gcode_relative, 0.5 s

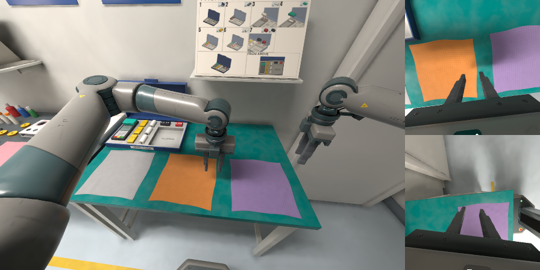R 537 -339 135, -2 -6 -100, -97 25 0, 42. L 479 2 89, 4 0 -100, 0 -100 0, 42. Base. Head 6 40. Camera 140 7 549, 76 8 -65, 11 -99 0

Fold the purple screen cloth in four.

T1 G91 G1 X14.7 Y32.8 Z-18.0 A0.8 B-0.7 C-18.7 S42.4
T2 G91 G1 X-24.7 Y-46.9 Z-5.0 A0.1 B0.5 C0.0 S41.8
